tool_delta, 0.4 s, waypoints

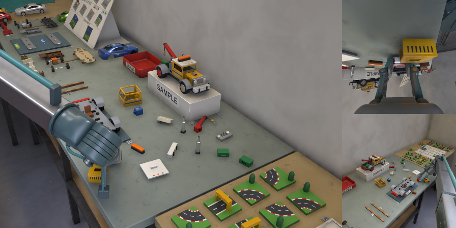R -158 597 742, -8 71 70, -99 -1 -11, 30. Base. Camera 620, 1 53 85, 100 -1 0

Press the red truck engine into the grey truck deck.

R477495483493527518470 B500500500
